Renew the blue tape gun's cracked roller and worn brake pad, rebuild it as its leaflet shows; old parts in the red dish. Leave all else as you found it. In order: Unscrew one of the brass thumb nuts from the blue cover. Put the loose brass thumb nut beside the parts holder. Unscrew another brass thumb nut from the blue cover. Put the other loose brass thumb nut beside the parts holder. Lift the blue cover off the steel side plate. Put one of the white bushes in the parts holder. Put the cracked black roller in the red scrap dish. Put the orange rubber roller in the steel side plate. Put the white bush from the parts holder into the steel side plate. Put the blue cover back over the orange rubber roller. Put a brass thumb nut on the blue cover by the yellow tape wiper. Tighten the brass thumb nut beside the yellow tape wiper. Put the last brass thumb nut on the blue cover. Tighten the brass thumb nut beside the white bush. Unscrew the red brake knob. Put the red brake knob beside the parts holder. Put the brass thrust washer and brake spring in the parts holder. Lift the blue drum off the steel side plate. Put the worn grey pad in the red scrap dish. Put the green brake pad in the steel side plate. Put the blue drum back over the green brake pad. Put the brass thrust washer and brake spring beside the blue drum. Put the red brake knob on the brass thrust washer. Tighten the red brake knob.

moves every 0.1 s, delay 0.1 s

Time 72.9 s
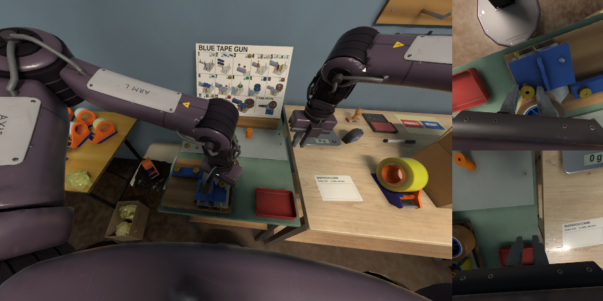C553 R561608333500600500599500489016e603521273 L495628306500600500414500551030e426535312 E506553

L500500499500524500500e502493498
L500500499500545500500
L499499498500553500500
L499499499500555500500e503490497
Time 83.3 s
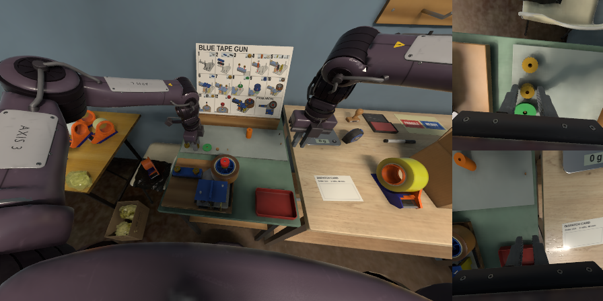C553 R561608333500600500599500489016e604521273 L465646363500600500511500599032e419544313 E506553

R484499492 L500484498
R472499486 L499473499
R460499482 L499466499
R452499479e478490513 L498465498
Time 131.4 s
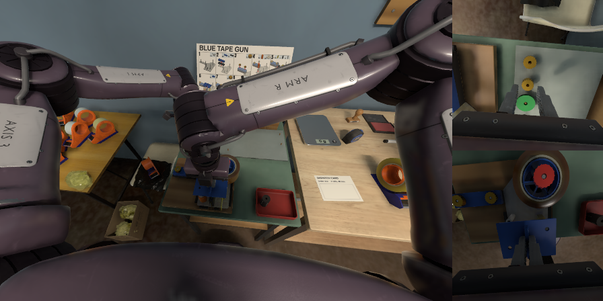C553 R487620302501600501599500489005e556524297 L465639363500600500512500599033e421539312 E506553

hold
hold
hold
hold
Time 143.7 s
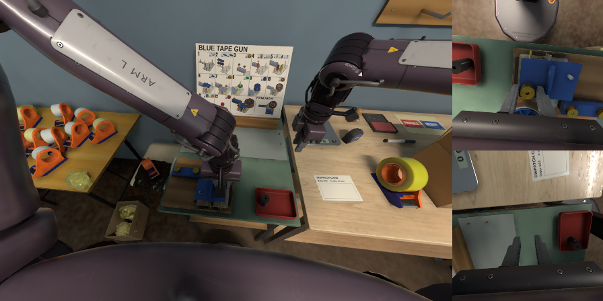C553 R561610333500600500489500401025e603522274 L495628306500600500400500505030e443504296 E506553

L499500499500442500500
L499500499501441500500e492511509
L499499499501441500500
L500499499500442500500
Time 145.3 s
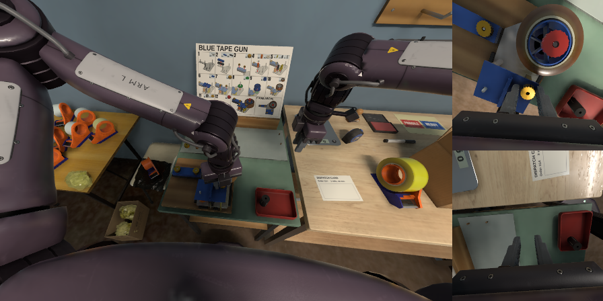C553 R561611333500600500489500401025e603522274 L495629306500600500594500534030e430525309 E506553

L499500499500441500500e496511504
L499500499500442500500
L499499499500442500500
L499500498500441500500e499507502
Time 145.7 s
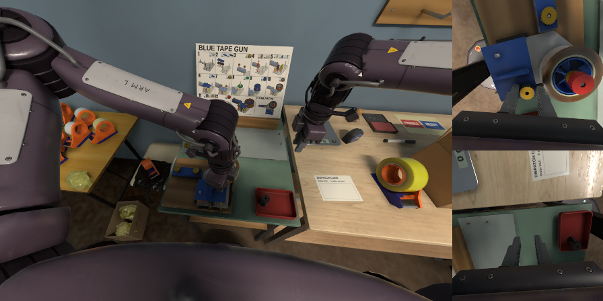C553 R561611333500600500489500401025e603522274 L495629306500600500532500595030e428530311 E506553

L499500499500441500500e502497499
L500499499500442500500
L500499498500442500500e499507502
L499500499500455500484
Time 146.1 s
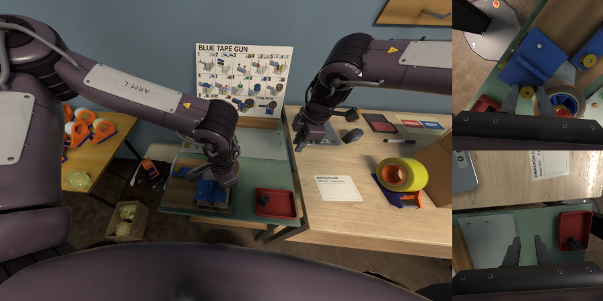C553 R561610333500600500489500401025e603522274 L495628306500600500445500584030e427532312 E506553

L499500499500478500500
hold
hold
L499499499
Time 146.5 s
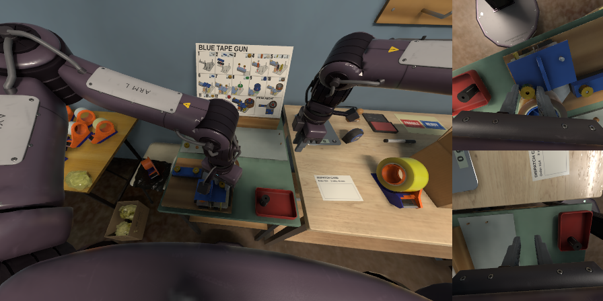C553 R561610333500600500489500401025e603522274 L495628306500600500416500554030e427534312 E506553

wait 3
L499499499500500500490
hold
hold
L499499499500525500500
L499499499500550500500e502491498
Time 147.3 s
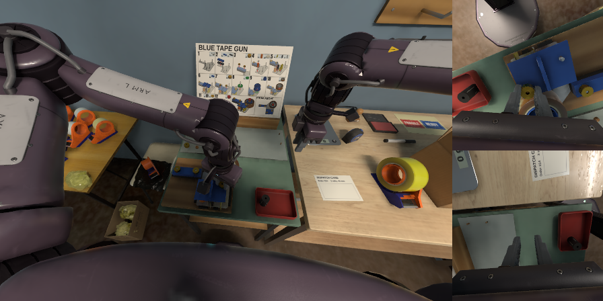C553 R561610333500600500489500401025e603522274 L495628306500600500416500555022e427534312 E506553

L499499499500558500500
L499499499500558500500e504488496
L499499499500558500500
L499499499500559500500
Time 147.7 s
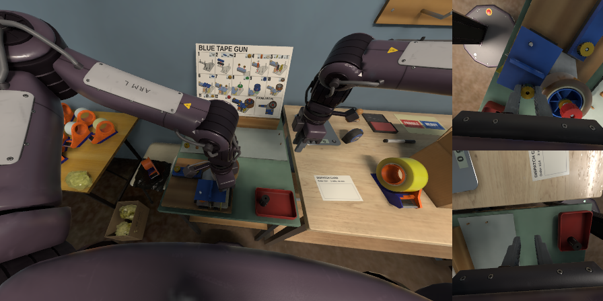C553 R561611333500600500489500401025e603522274 L496629306500600500483500599022e428529311 E506553

L499499499500559500500e505488496
L499499499500558500500
L499499499500558500500e505488495
L499499500500559500500
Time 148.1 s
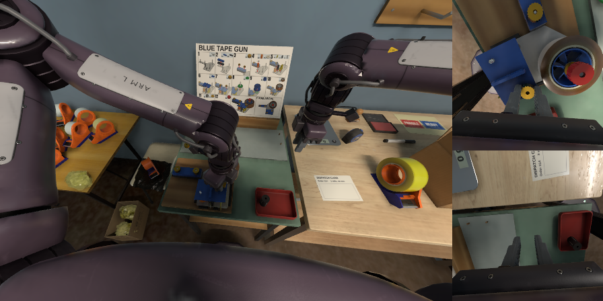C553 R561611333500600500489500401025e603522274 L496629306500600500566500575022e430525309 E506553

L499499500500559500500e505488495
L499499500500558500500
L499499500500558500500e507487494
L499499500500558500500
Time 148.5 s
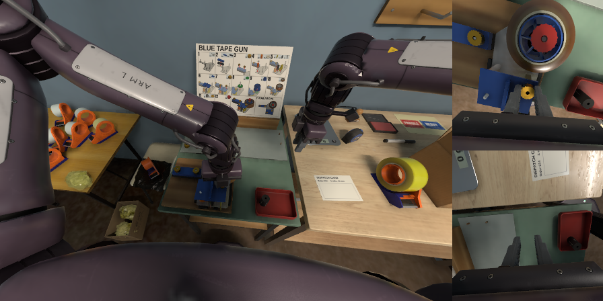C553 R561610333500600500489500401025e603522274 L495629306500600500600500494022e432519307 E506553

L499499500500559500500
L499499500500559499500e507488492
L499499500500559499500
L500499499500558500500
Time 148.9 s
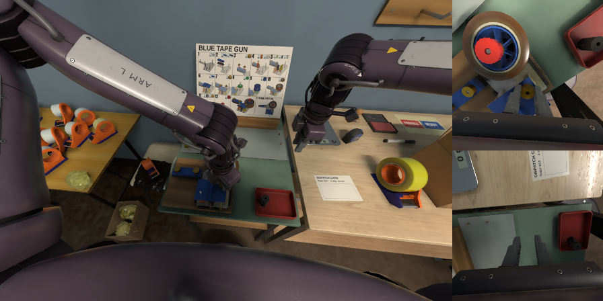C553 R561611333500600500489500401025e603522274 L495629306500600500558500418022e435514303 E506553

L500499499500558500500e509488492
L500499499500558499500
L500499499500559500500
L499499499500559500500e511488490
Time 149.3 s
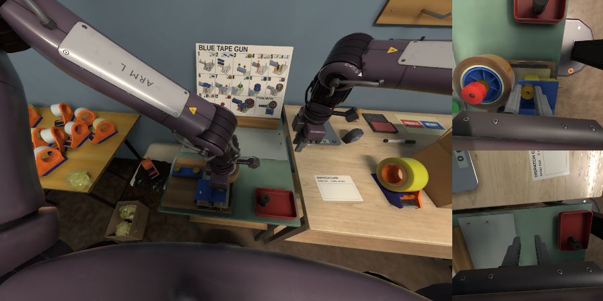C553 R561611333501600500489500401025e603522274 L495629306500600500473500404022e439508299 E506553

L499499499500558499500
L499499499500558500500
L499499499500559500500e513490489
L499498499500554500514
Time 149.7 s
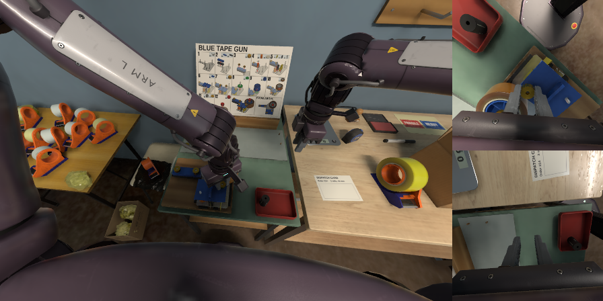C553 R561611333500600500489500401025e603522274 L495629306500600500408500462022e444503295 E506553

L499498499500533500508
L499498499500511500500
L499498499500502500500
hold
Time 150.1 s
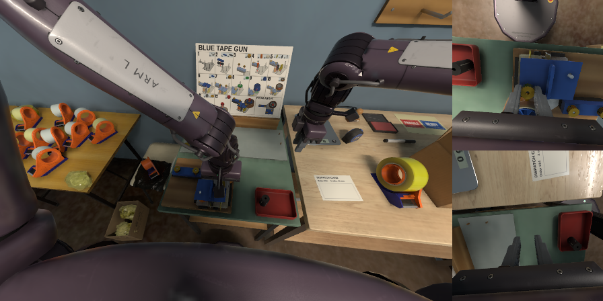C553 R561610333500600500489500401025e603522274 L495629306500600500401500513028e447501292 E506553

hold
L499500499500496500500
L499500499500475500500
L499500499500453500500
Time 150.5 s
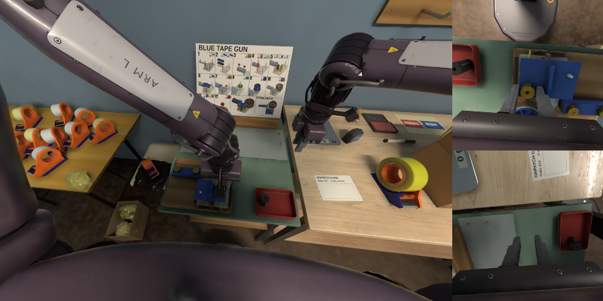C553 R561610333500600500489500401025e603522274 L495628306500600500401500511030e447501292 E506553

L499500499500443500500e490510511
L499499499500441500500
L499499499500442500500
L499500499501442500500
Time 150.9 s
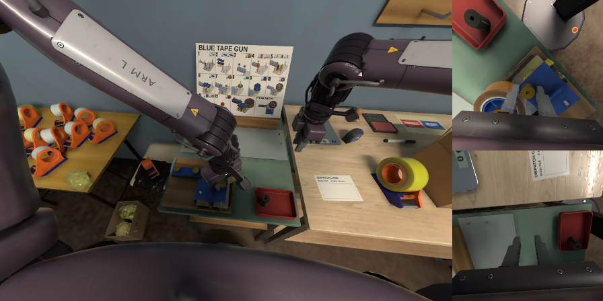C553 R561610333500600500489500401025e603522274 L495628306500600500423500436030e442505296 E506553

L499500499501441500500e492511510
L499499499500441500500
L500499499500442500500
L499500499500442500500e492513509
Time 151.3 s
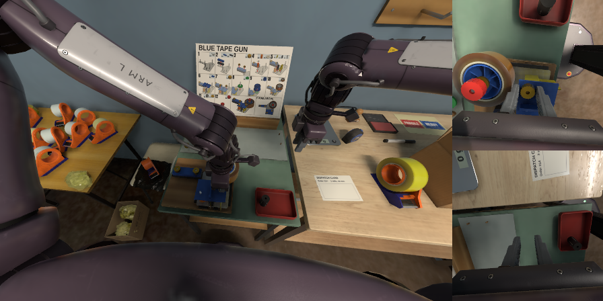C553 R561611333500600500489500401025e603522274 L495628306500600500502500400030e438510301 E506553

L499500499500442500500
L499500499500442500500
L499500499500441500500e494512507
L499499499501442500500
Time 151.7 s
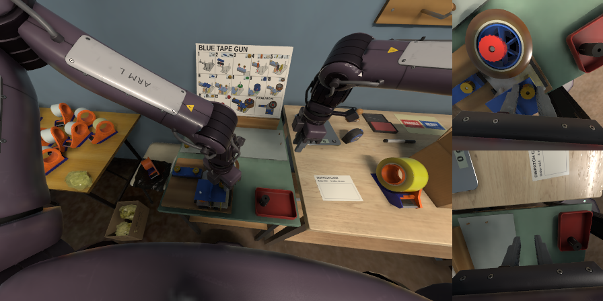C553 R561611333500600500489500401025e603522274 L495629306500600500579500439030e434516305 E506553

L500499499501442500500
L499500498500441500500e495513507
L499500499500442500500
L499499499500442500500e496511505
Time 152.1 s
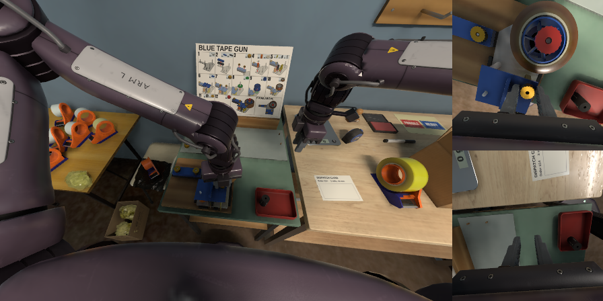C553 R561611333500600500489500401025e603522274 L495629306500600500597500524030e431521307 E506553

L499500499500441500500
L500500499500441500500
L500499499500442500500e496512505
L499499499500442500500
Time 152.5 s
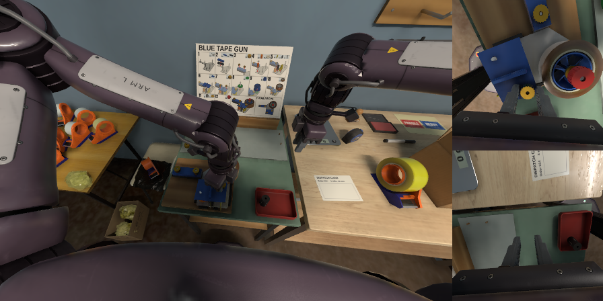C553 R561611333500600500489500401025e603522274 L495629306500600500542500591030e429527310 E506553

L499500499500441500500e497511504
L499500499500441500500
L499499499500441500500e497510503
L499499499500446500484
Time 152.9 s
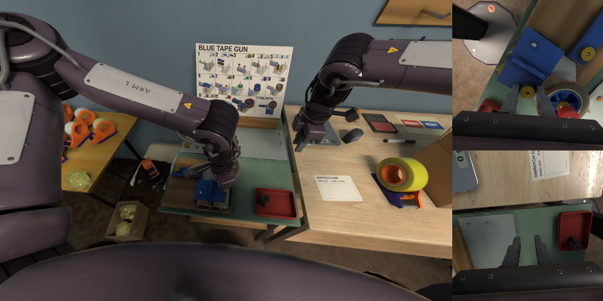C553 R561611333500600500489500401025e603522274 L495629306500600500455500589030e428532312 E506553

L499500499500467500500
L500500498500489499500
hold
L499499499500500500500
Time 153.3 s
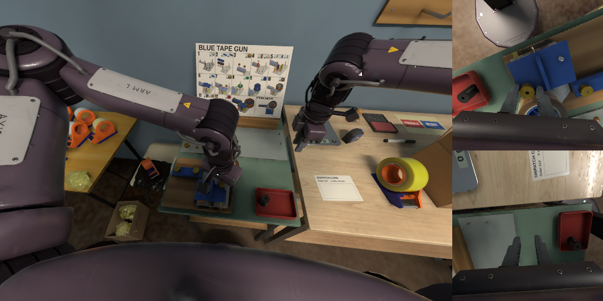C553 R561610333500600500489500401025e603522274 L495628306500600500416500555030e427534312 E506553

hold
hold
hold
L499499499500525500500e503492498
L499499499500550500500
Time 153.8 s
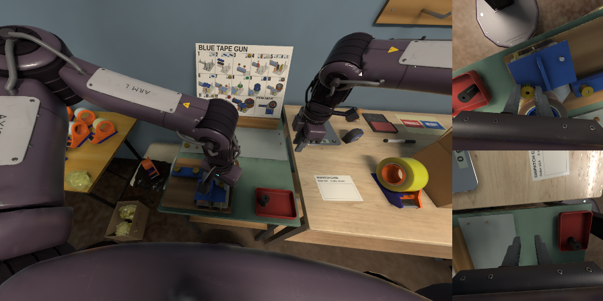C553 R561610333500600500489500401025e603522274 L495628306500600500416500555023e426534312 E506553

L499499499500558500500
L499499499500558500500e504490497
L499499499501558500500
L499499499501559500500e505488496
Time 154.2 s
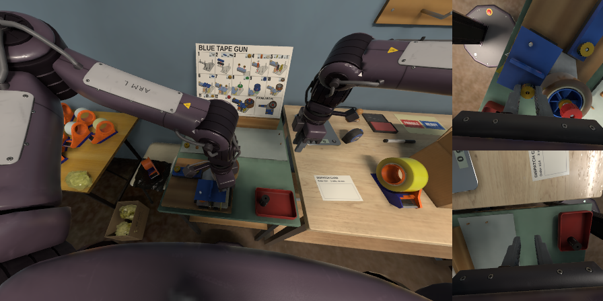C553 R561611333500600500489500401025e603522274 L495629306500600500483500599023e428530311 E506553

L499500499500559500500
L499500499500558500500
L499500499500558500500e505488495
L499500499500558500500
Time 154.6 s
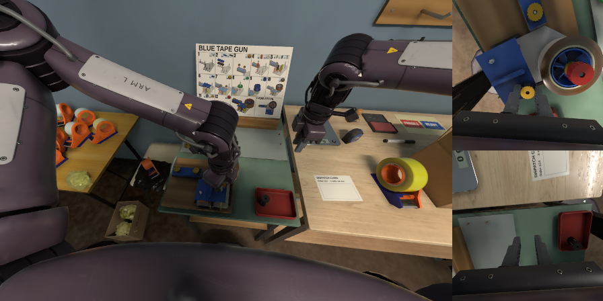C553 R561611333500600500489500401025e603522274 L495629306500600500567500575023e430525309 E506553

L499500499501559500500
L499500499500559500500e506487494
L499500499500558500500
L499500499500558500500
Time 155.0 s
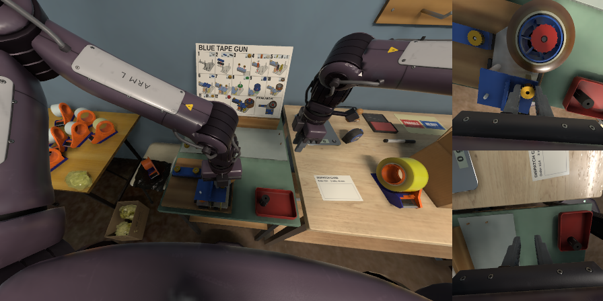C553 R561610333500600500489500401025e603522274 L495628306500600500600500494023e432519306 E506553

L499500499500559500500e507488494
L499500499500559499500
L499500499500559499500e508488493
L499500499500559500500
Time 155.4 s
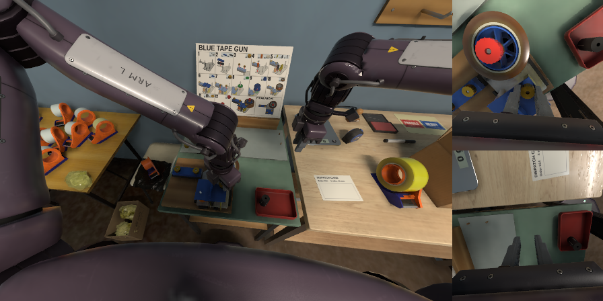C553 R561610333500600500489500401025e603522274 L495629306500600500558500419023e435514304 E506553

L499500499500558500500
L499500499500558500500e509489491
L499500499500559500500
L499500499500559500500
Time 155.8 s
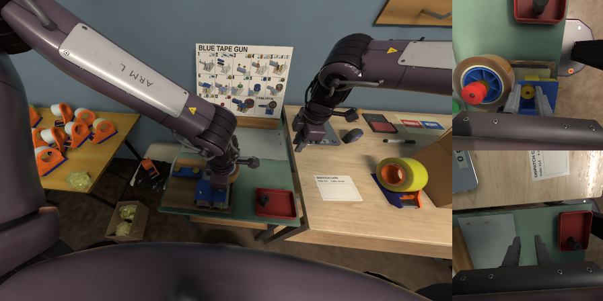C553 R561611333500600500489500401025e603522274 L495629306500600500473500404023e439508299 E506553

L499500499500559500500e512489491
L499500499500559500500
L499500499500558500500
L499500499500554500514e513491490
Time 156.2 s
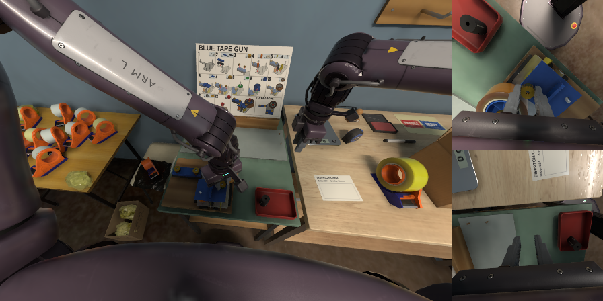C553 R561611333500600500489500401025e603522274 L495629306500600500407500462023e444503295 E506553

L499500499500534500507
hold
hold
hold
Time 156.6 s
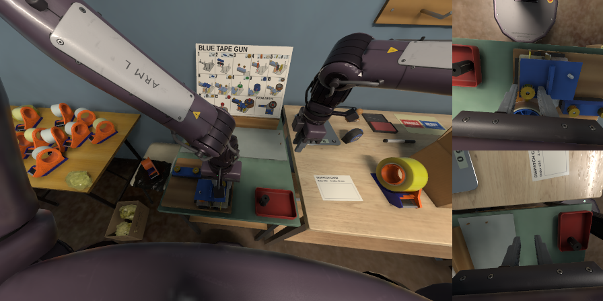C553 R561611333500600500489500401025e603522274 L495629306500600500401500513036e447501292 E506553

hold
L499499499500496500500
L499499499500475500500
L500499499500453500500
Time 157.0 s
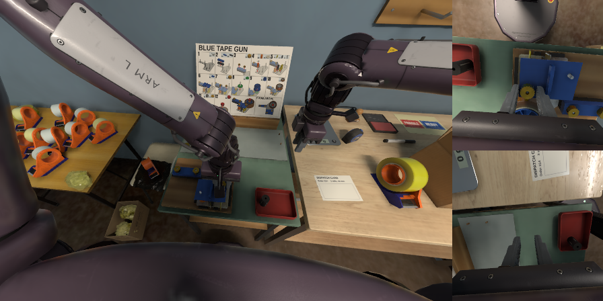C553 R561611333500600500489500401025e603522274 L495629306500600500401500511030e447501292 E506553

L499500499500444500500
L499500499500442500500e490511511
L499499499501441500500
L499499499501441500500
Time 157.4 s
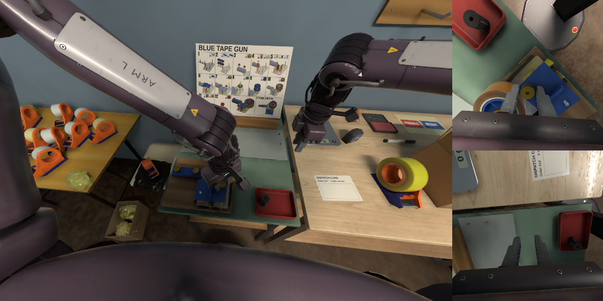C553 R561611333500600500489500401025e603522274 L495629306500600499423500437030e442505297 E506553

L499500499500441500500e490512510
L499500499500442500500
L500499499500442500500
L499499499500442500500e492513509
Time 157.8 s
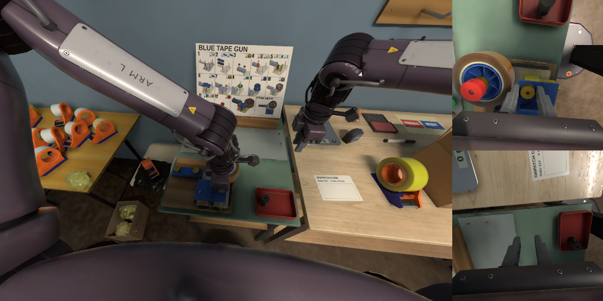C553 R561610333500600500489500401025e603522274 L495629306500600500502500400030e438510301 E506553

L499500499500441500500
L499500499501441500500
L499500499500442500500e494512507
L499499499500442500500
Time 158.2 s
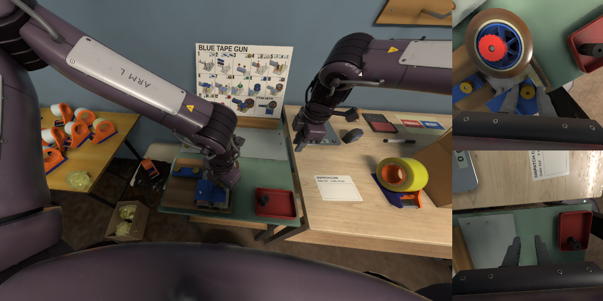C553 R561610333500600500489500401025e603522274 L495629306500600500579500439030e434516305 E506553

L499499499500441500500
L499500499500442500500e496512506
L500500499500442500500
L500499499500442500500
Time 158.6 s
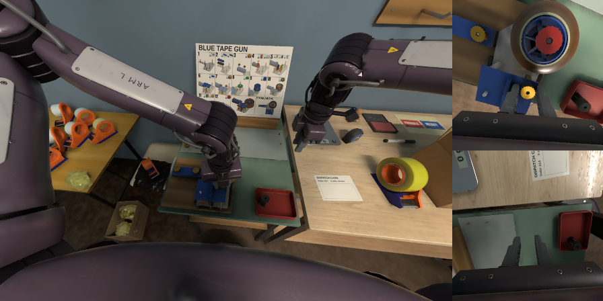C553 R561611333500600500489500401025e603522274 L495629306500600500597500524030e431521307 E506553

L499500499500442500500e497511505
L499500499500441500500
L499499499500441500500
L499499499500442500500e497511504
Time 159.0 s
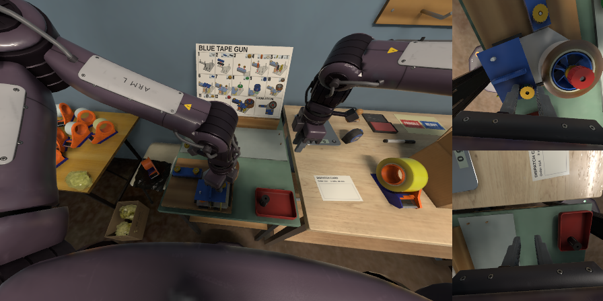C553 R561611333500600500489500401025e603522274 L495629306500600500542500591030e429527310 E506553

L499500499500442500500
L499500499500441500500
L500500499499441500500e498510503
L500500499499446500484
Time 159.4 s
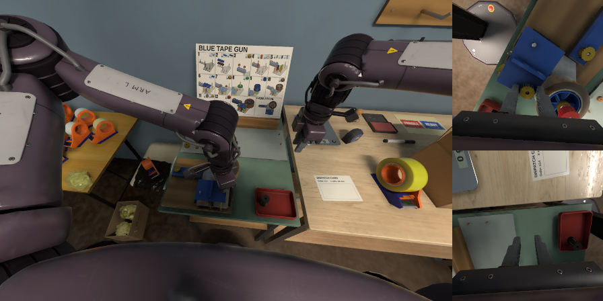C553 R561611333500600500489500401025e603522274 L495629306500600501455500589030e427532312 E506553

L499499498500467500500
L499499498500489500500
hold
hold
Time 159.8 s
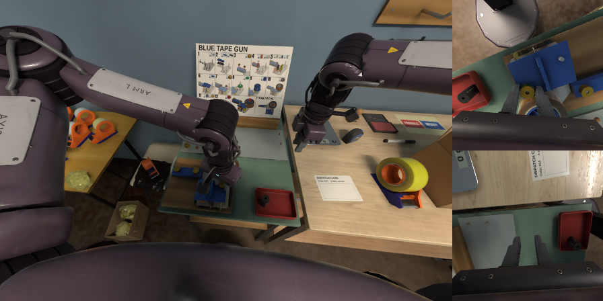C553 R561611333500600500489500401025e603522274 L495629306500600500416500555024e427534312 E506553

hold
hold
L499500499500500500490
hold
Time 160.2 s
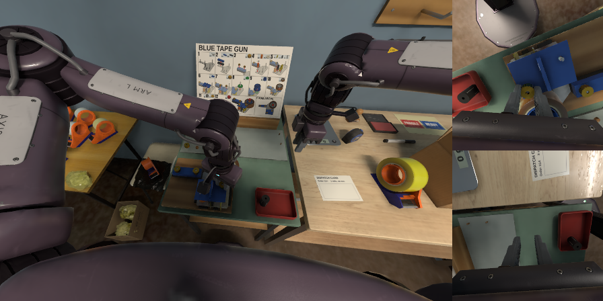C553 R561611333500600500489500401025e603522274 L495629306500600500416500555022e427534312 E506553

hold
L499500499500525500500
L499500499500550500500e503492498
L499500499500557500500
L499500499500558500500e504487496
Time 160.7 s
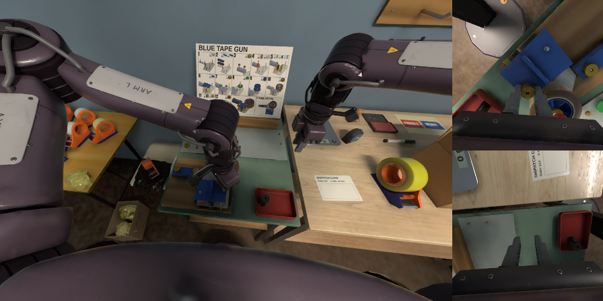C553 R561611333500600500489500401025e603522274 L495629306500600500452500588022e427533312 E506553

L499500499500559499500
L499500499500558499500
L499500499500558500500e505489496
L499500499501559500500
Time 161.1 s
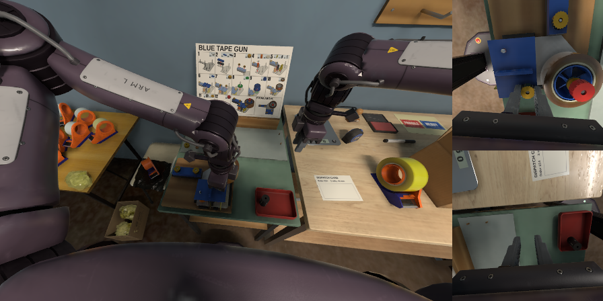C553 R561610333500600500489500401025e603522274 L495629306500600500538500593022e428528310 E506553

L499500499501559500500
L499500499500558500500e506488496
L499500499500558500500
L499500499500558500500
